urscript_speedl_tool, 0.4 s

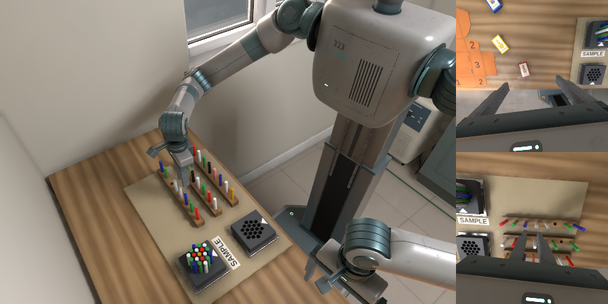R -159 901 715, 1 100 0, -51 0 86, 26. L 236 778 273, 1 100 0, -67 0 74, 128. Base. Camera 1049, 0 73 68, 100 1 0

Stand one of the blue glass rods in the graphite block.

speedl(in_tool([-0.011, -0.004, -0.007, 0.00, 0.01, 0.00]), a=5) # right
rq_move(203) # right
speedl(in_tool([-0.011, -0.007, -0.003, 0.00, 0.01, 0.00]), a=5) # left
rq_move(0) # left
set_base([-0.154, 0.159, -0.204])
